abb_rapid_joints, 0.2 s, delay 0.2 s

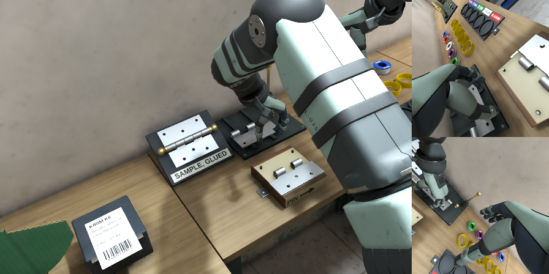R joints 152 17 62 118 61 -12 8, 449 -63 258, 0 0 -100, 100 0 0, 81, tips 13 -10 103, 18 89 104, 3 90 105, -11 90 102. L joints 128 -3 4 86 -32 -32 -59, 524 66 77, -3 15 -99, -12 98 15, 49, tips 13 -9 104, 20 -71 105, 5 -70 105, -8 -34 55. Torso joints 685. Base. Camera -7 477 646, 69 -32 -65, -50 -86 -10
T_ROB_R: MoveAbsJ [152.5,17.4,61.5,118.4,61.0,-12.0,8.0], vmax, fine, tool0;
T_ROB_R: g_MoveTo 80.6;
T_ROB_R: Set_thumb [12.5,-10.3,103.3];
T_ROB_R: Set_index [17.7,89.0,104.3];
T_ROB_R: Set_middle [3.3,89.6,105.3];
T_ROB_R: Set_ring [-10.5,89.9,102.2];
T_ROB_L: MoveAbsJ [128.3,-2.9,3.8,86.2,-32.1,-31.9,-58.9], vmax, fine, tool0;
T_ROB_L: g_MoveTo 49.0;
T_ROB_L: Set_thumb [12.7,-8.8,104.4];
T_ROB_L: Set_index [19.7,-70.5,105.5];
T_ROB_L: Set_middle [5.4,-70.3,105.3];
T_ROB_L: Set_ring [-8.4,-33.6,55.2];
Set_torso [684.9];
Set_base [0.0,0.0,0.0];

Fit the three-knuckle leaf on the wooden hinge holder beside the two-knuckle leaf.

T_ROB_R: MoveAbsJ [152.4,17.4,61.5,118.5,61.0,-12.0,8.0], vmax, fine, tool0;
T_ROB_L: MoveAbsJ [128.2,-4.5,9.4,84.4,-13.5,-23.8,-32.1], vmax, fine, tool0;
T_ROB_L: g_MoveTo 49.6;
T_ROB_L: Set_thumb [12.8,-8.6,104.4];
T_ROB_L: Set_index [19.2,-70.0,105.5];
T_ROB_L: Set_middle [5.4,-69.9,105.3];
T_ROB_L: Set_ring [-8.3,-33.6,55.3];
